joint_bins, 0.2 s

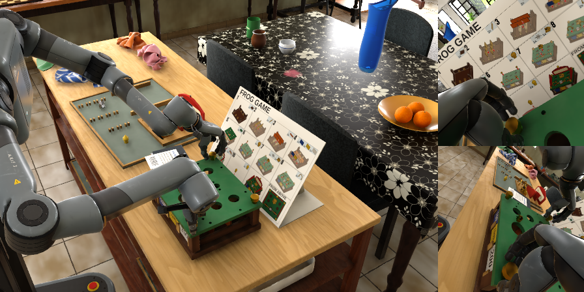R joints 16 65 -27 100 97 -67 -65, 494 -298 131, 0 -1 -100, 14 99 -1, 32, tips 17 23 124, 26 71 125, 6 71 124, -13 40 67. L joints 53 19 -71 76 19 -79 93, 636 -10 131, 1 -1 -100, -94 -33 0, 32, tips 16 -23 123, 26 -71 125, 6 -71 125, -13 -40 67. Torso joints 768. Base. Camera 327 -1125 983, 23 78 -58, 96 -29 -1

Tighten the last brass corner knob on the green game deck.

160 111 113 95 138 72 57 85 128 128 128 128 128 128 128 128 128 128 128 128 136 90 142 79 128 86 181 84 128 128 128 128 128 128 128 128 128 128 128 128 128 128 128 128
